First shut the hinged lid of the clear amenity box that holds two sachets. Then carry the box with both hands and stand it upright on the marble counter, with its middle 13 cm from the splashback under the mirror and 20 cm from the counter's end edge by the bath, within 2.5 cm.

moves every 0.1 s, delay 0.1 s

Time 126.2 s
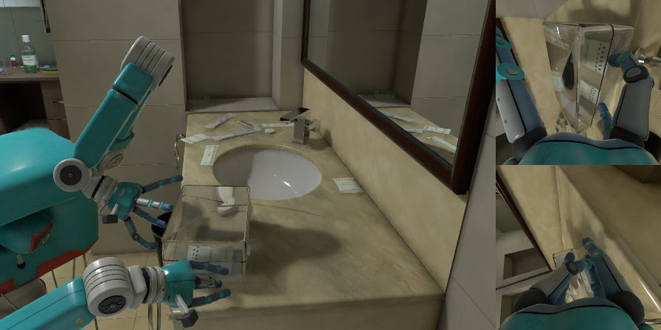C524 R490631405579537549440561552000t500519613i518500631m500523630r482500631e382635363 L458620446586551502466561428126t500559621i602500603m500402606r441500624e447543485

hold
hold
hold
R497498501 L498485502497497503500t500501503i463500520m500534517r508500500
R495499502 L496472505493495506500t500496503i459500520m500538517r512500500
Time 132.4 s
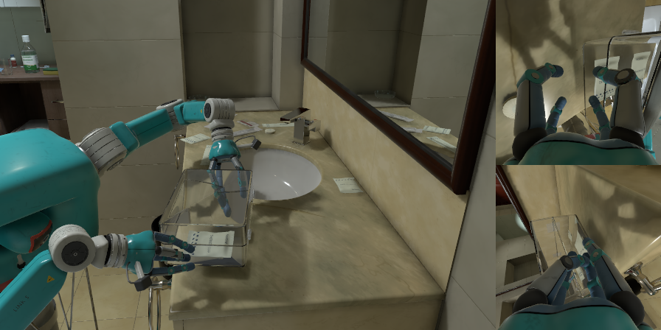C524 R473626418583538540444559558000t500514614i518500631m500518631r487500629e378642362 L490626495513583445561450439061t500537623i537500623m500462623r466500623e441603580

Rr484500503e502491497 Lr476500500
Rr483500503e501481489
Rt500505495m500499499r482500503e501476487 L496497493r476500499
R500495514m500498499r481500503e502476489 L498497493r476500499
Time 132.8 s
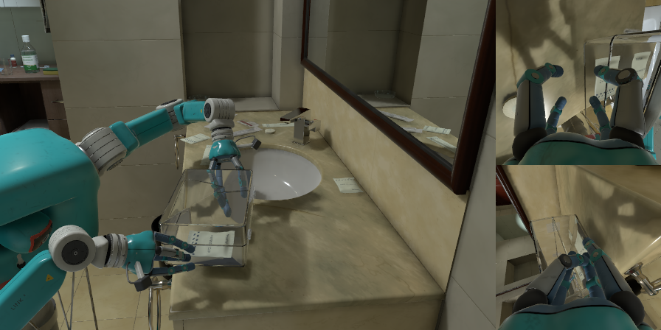C524 R473626418583538540445560558000t500512614i518500631m500517631r487500629e377638358 L490626495513583445561450439062t500538623i537500623m500462623r465500623e441602580

R505495514503499499500m500498498e506483498 L507497493500502499500r475500499
R513495515503500499500t500506495m500505500 L519497493500504499500
R520495516503501499500t500506494m500505500 L530497492499506499500t500512501
R524494516503501499500t500506493m500506500r480500504 L537496491499507499500t500511501r475500500
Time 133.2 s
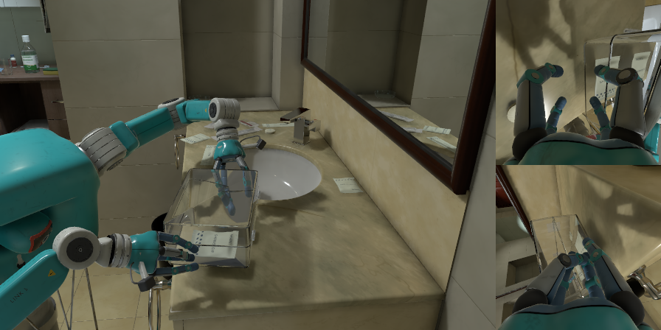C524 R476626418584538539446559560000t500511615i518500631m500517631r487500629e378631356 L495626495512583445560450437063t500539623i537500623m500462623r464500623e444600579

R526493517502502498500t500507491r479500504 L539496491500507499500
R527493517502502498500t500505494m500507500 L539496491500507499500t500510501
R527494517503502498500t500505495m500507500r478500504 L539496491500507499500r475500500
R528494517503503498500m500507500r477500504 L539495490500507499500t500502500i496500499m500504499r494500501
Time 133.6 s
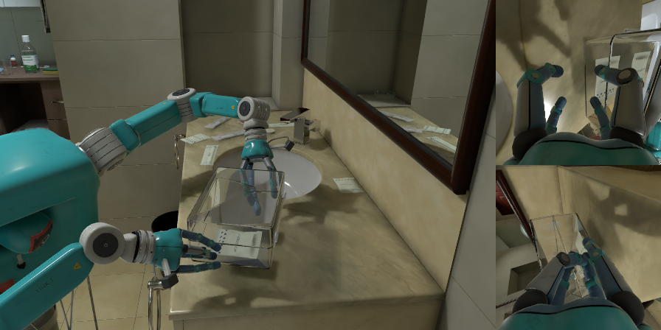C524 R487626420586537534449558564000t500511614i518500631m500517631r487500629e385628363 L513626494506583444554450432063t500539623i537500623m500462623r463500623e454590571

R528494517502503498500t500506496m500507499r476500504 L539495490500507499500t500495499i491500498m500509498r506500499
R528493517502502498500r474500503 L539495490500507499500t500493499i489500498m500511498r510500498
R527495516502502498500m500507499 L538496490500507499500i494500499m500506499r505500499e528492456
R525498513502503499500t500503497m500508500r472500503 L537498491499506499500t500500501i500500501m500500501r495500501e528500454
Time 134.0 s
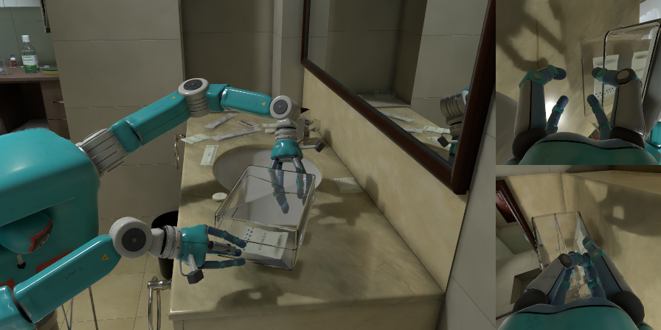C524 R499625422588536530454557568000t500513612i518500631m500518630r487500629e391624373 L531626493501583444547450427050t500533622i531500622m500469622r474500621e465581555

R520504511502503499500t500503498m500503500r474500504 L529505492499505499500t500504501i504500501m500496501r489500503e524506460
R515512510t500503499m500499500e507495519 L521510492500504499500t500505501i505500501m500495501r486500503
R509516509500500499500t500504500m500497501r475500503e504499513 L511516493t500506502i505500501m500496501
R503516508t500504500m500496501r471500503e501506508 L502517494499501500500t500505501m500496500r486500503
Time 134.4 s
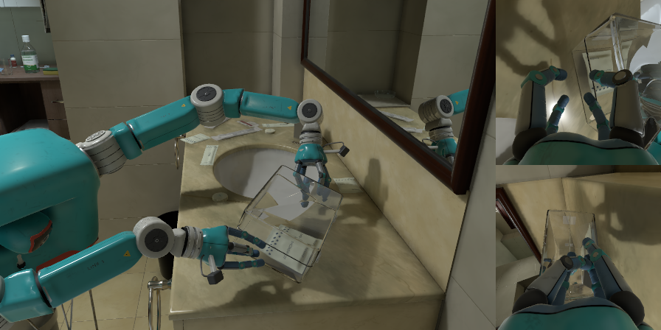C524 R508629424590535526457556571000t500517610i518500631m500522629r486500630e395621383 L545629492497583444541450424049t500531622i531500622m500468622r479500620e476583538

R499512509r472500503e500508505 L497513495t500505501i503500500m500497500
R499508509m500496500 L497510494m500498500r487500503
R500505509t500502498m500495499r471500502 L498507493
R500506509m500493498r471500502 L498507494i501500500
